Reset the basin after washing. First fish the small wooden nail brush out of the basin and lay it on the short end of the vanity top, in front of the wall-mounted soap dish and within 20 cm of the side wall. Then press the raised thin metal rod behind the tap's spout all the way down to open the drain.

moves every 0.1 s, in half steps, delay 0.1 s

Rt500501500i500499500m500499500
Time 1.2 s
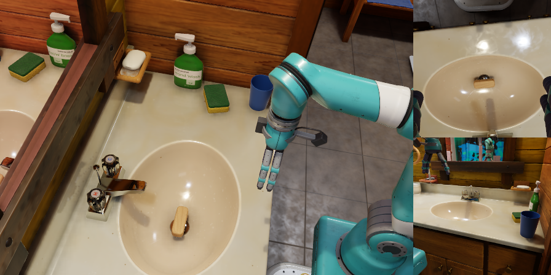C550 R547666376500600500477500403106t500437622i510562623m490562623e609618356

R495504502499504497500t500509500i500491500m500491500
R486512503500510496500t500512500i500488500m500488500
R474522507497518490500t500511499i500489499m500489499
R464530510496526488500t500508499i500490499m500490499
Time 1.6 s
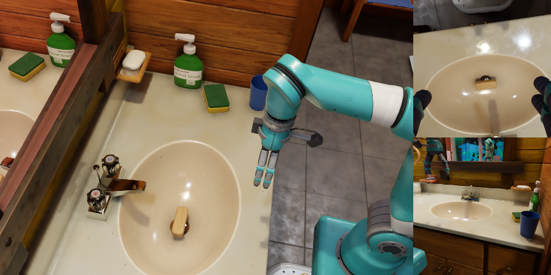C550 R544668377504600499470500405088t500448623i510551624m490551624e604618357

R457538514495530485500t500506500i500489500m500489500
R457540514493532485500t500506500i500488500m500488500
R456542516490534486500t500506500i500488500m500488500
R456544516490534486500t500507500i500495500m500495500
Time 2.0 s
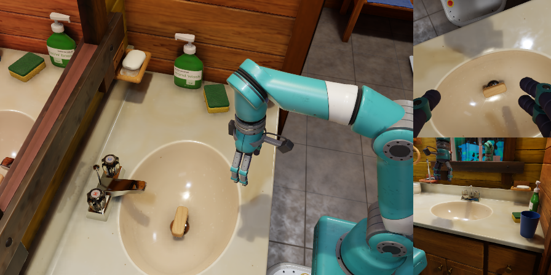C550 R536676379513599493451500413071t500454622i510539623m490539623e593622361

R457546514490534488500t500508500i500495500m500495500
R458546514490534488500t500509500i500496500m500496500
R458546514490534488500t500501500i500499500m500499500
R458550514487532489500t500506499i500492499m500492499
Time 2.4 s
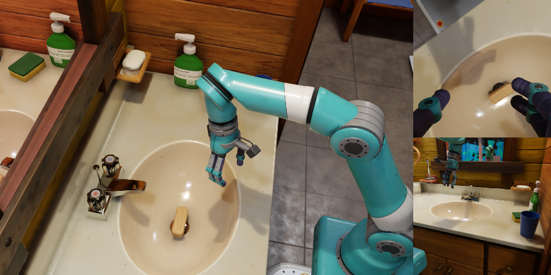C550 R526687383521596479428501430055t500463622i510533623m490533623e575632370

R461552513486532491500t500504500i500498500m500498500
R464552512486534491500t500509499i500494499m500494499
R464554512486534493500t500502500i500502500m500502500
R463556514486534493500
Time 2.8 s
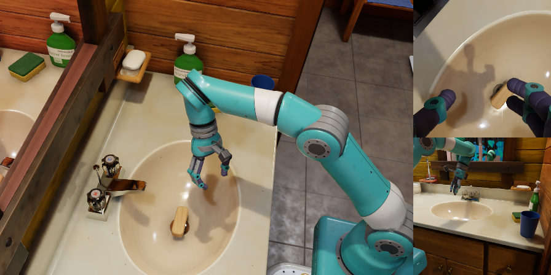C550 R517698385521591464413500450045t500470622i510529623m490529623e565644377

R465558513485534494500
R468560512483534494500
R470562512482534496500
R470564512484534498500
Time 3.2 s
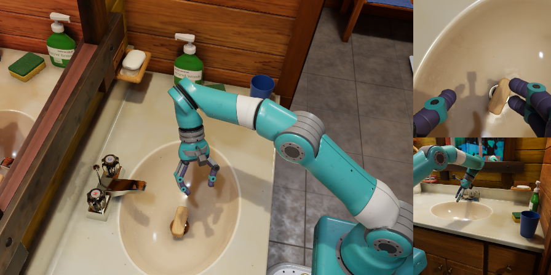C550 R510711387515585449404501473049t500468622i510531623m490531623e560656385

R472568511484534498500
R475572510484534498500
R475574510483532500500
R479576509485532501500
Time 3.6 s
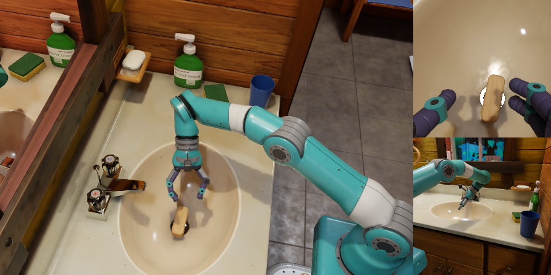C550 R504726389502577437400500498049t500468622i510531623m490531623e558667391

R485566507487528501500
R490550505490520503500
R495530502495512502500
R497512501
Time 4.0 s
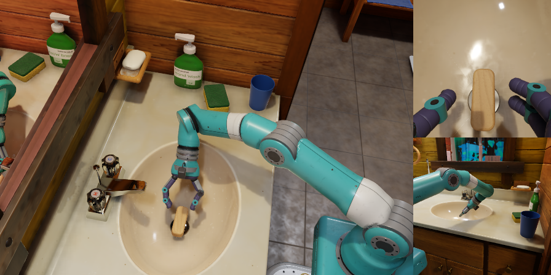C550 R502738390491572431401500513049t500468622i510531623m490531623e558673394

R500502500
R500500500500500500500
hold
R501506498
R500516496500502500500
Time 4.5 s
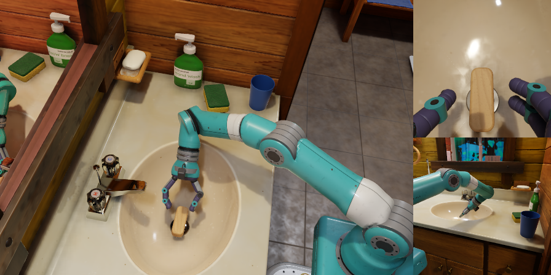C550 R502738390490572431401500514049t500468622i510531623m490531623e558673394

R501532492500504500500
R502546490500504500500
R501552492
R500550496500502500500
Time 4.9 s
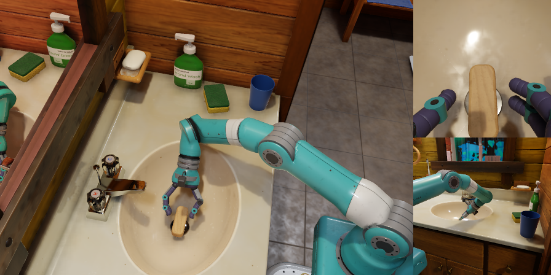C550 R502747388489572431401500516049t500468622i510531623m490531623e557676394

R499544497
R500534500
R500520500
hold
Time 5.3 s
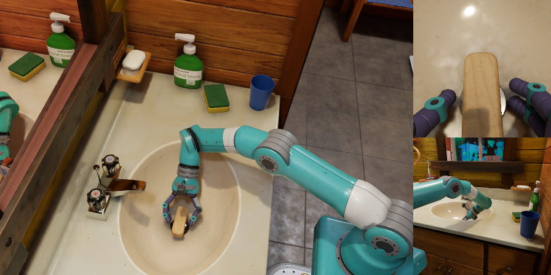C550 R502755387488572431401500517049t500468622i510531623m490531623e556682394

hold
Rt500501500i500499500m500499500
Rt500505500i500495500m500495500
hold
Rt500505500i500495500m500495500
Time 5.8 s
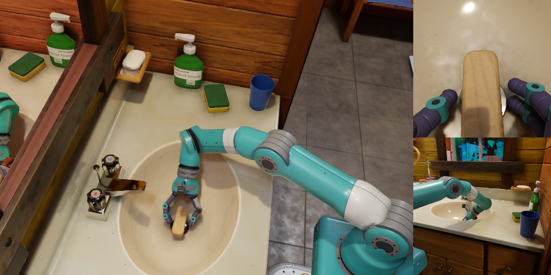C550 R502755387488572432401500517042t500472622i510528623m490528623e556682394

Rt500505500i500496500m500496500
Rt500505500i500496500m500496500
Rt500505500i500496500m500496500
Rt500505500i500496500m500496500
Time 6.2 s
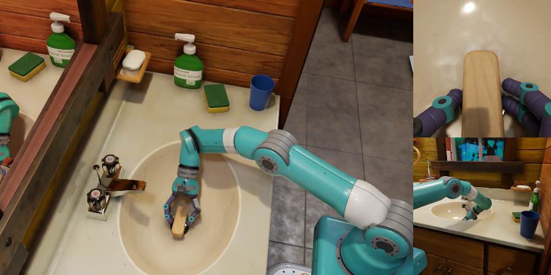C550 R502755387488572432401500517032t500477622i510524623m490524623e556682394

Rt500502500i500496500m500496500
Rt500501500i500499500m500499500
Rt500508498i500495499m500495499
Rt500515495i500490497m500491497
Rt500518493i500487496m500488496
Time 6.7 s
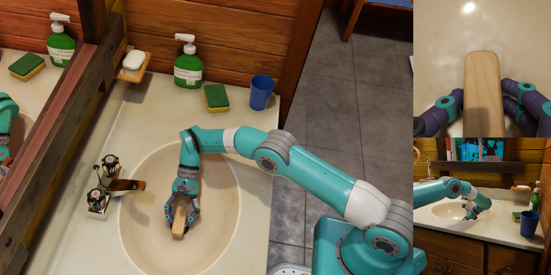C550 R502755387488572432401500517029t500479622i510523623m490522623e556682394

R499490502500504500500m500488496
R501472503500512500500i500486497m500487497
R502448507500522500500i500486496
R500430511500530500500
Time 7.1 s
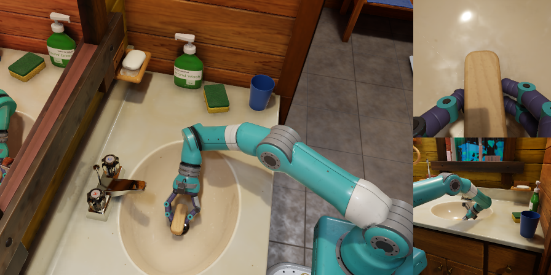C550 R502749388482572433403500526028t500480622i510522623m490522623e558674394

R499422515500534500500
R499424521500538500500
R500430528500538500500
R498438533500538500500
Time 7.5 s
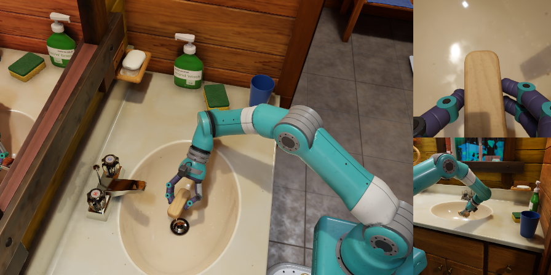C550 R501733393465572440414500551028t500480622i510522623m490522623e565656393

R497446537498538499500
R495452541500538500500
R494458545500538500500
R495464547500538500500
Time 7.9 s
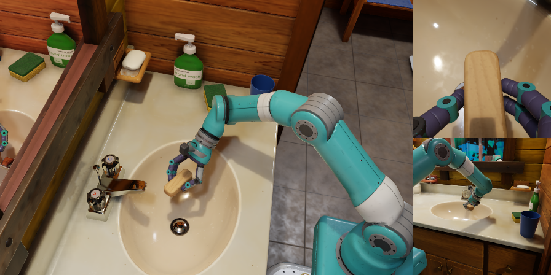C550 R500722402449572453432500573028t500480622i510522623m490522623e572647392

R494470551500538500500
R494472555500540500500
R493476559500540500500
R493480559500538500500
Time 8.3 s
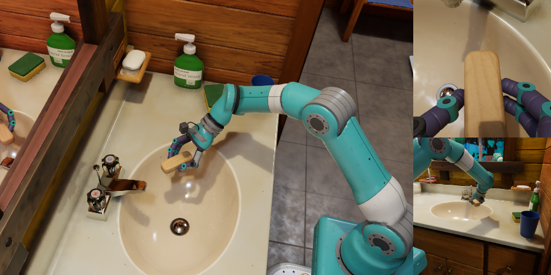C550 R498716414438572469456501590028t500480622i510522623m490522623e576644392

R492484563500538500500
R491486565502540501500
R490490567502540501500
R489494569500538500500
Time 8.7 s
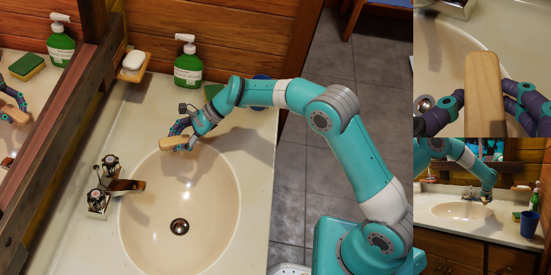C550 R496713428431572488484500599028t500480622i510522623m490522623e577644393

R491496571500538500500
R490500573503540499500
R489502575503540499500
R489504577500540500500
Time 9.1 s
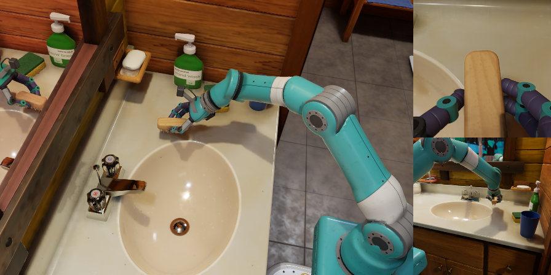C550 R494713445431572508512500599028t500480622i510522623m490522623e575648396

R488506579500540500500
R488508579502538501500
R486508578502538501500
R487508576502538501500
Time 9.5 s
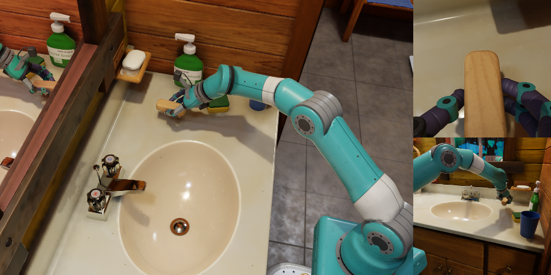C550 R491714462436572527540501592028t500480622i510522623m490522623e572657401

R489508564501532498500
R491506548501524498500
R496504528502516501500
R498502510
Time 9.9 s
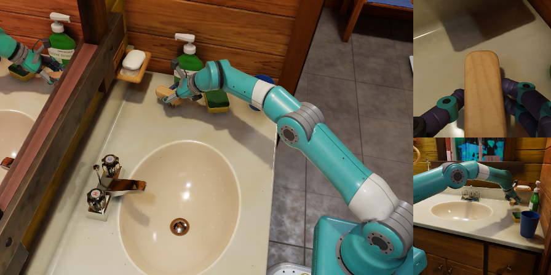C550 R489716473443572539556500583028t500480622i510522623m490522623e568669404

R499500502
hold
hold
R500508500
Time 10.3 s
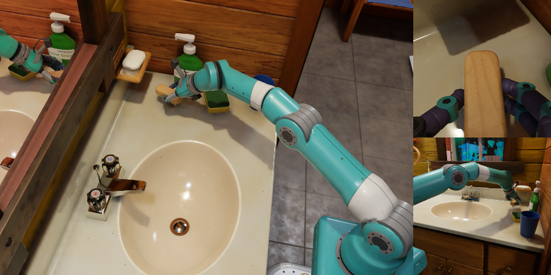C550 R489716473443572539557500582028t500480622i510522623m490522623e568669404

R500522500t500516495m500486496
R500530500
R500532500
R500524500
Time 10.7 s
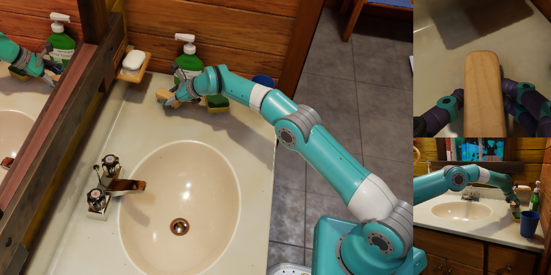C550 R489721473443572539557500582028t500480622i510522623m490521623e567671404

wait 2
R500506500t500516494i500488497m500488496
Rt500508498i500494499m500494499
R500504500t500499500i500500501m500500501
R500502500t500498500i500502500m500502500
R500498500t500497500i500503500m500503500
R500482500t500497500i500504500m500504500
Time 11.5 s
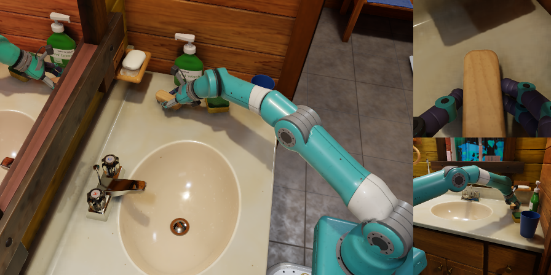C550 R489722473443572539557500582032t500477622i510523623m490523623e567671404

R501458498500498500500t500492500i500508500m500508500
R496430492i500505500m500506500
R491412484502496501500i500504500
R482410463501494503500
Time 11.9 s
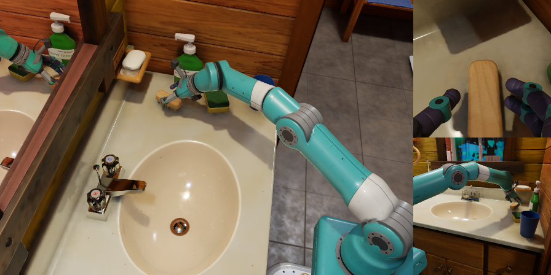C550 R489711472442572539556500583045t500470622i510529623m490529623e568666403

R474416443501492503500m500501500
R467432428501492503500
R460448417501492503500
R457464409501492503500
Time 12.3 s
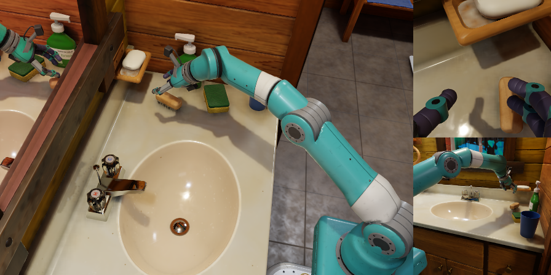C550 R484696461439570537552500586047t500469622i510530623m490530623e568657397

R456474405501492503500
R454482404501492503500
R454488404501492503500
R453492403501492503500
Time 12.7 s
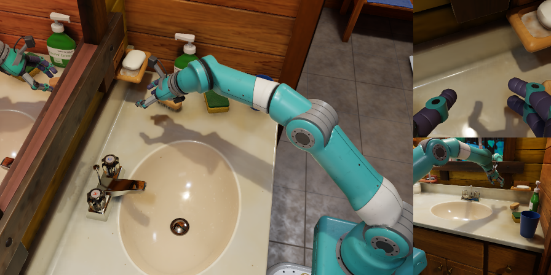C550 R474690441436569534547500588047t500469622i510530623m490530623e566648386

R453496402501492503500
R455500402501492503500
R453502403501492503500
R453502403499492502500
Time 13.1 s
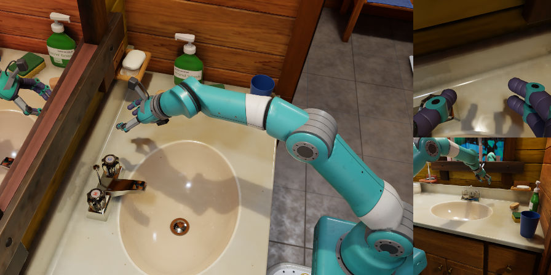C550 R463689417432567531541500591047t500469622i510530623m490530623e562646374

R453502403499490502500
R454502404500492504500
R459502410500492504500
R466500430501494503500
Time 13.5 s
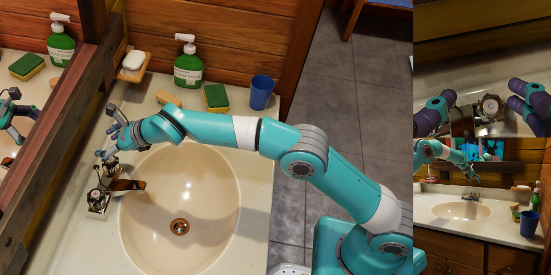C550 R453689396429565527536500593047t500469622i510530623m490530623e557649366

R477500453
R488500476500498500500
R496500492
R500500500
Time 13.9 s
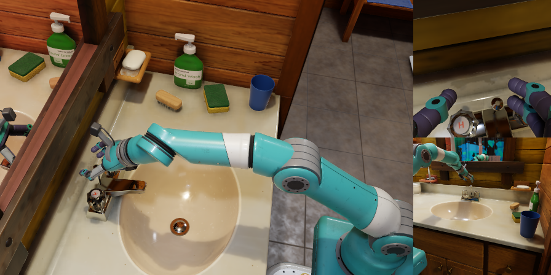C550 R449689387428565525533500594047t500469622i510530623m490530623e555651363

hold
R498500499
R494506493
R489516490
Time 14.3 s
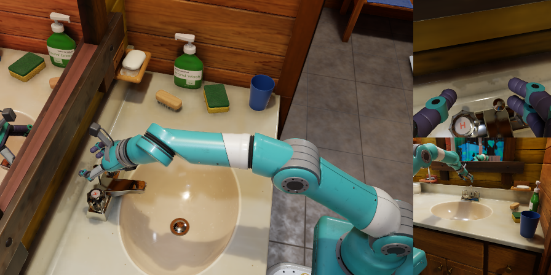C550 R449690387428565525533500594047t500469622i510530623m490530623e555652363

R489524490
R493526491
R496528494
R499526497
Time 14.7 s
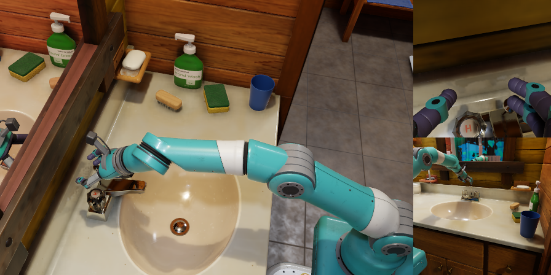C550 R447695385428564525533500594047t500469622i510530623m490530623e553655362

R500526500
R500526500
R500526500
R500524500
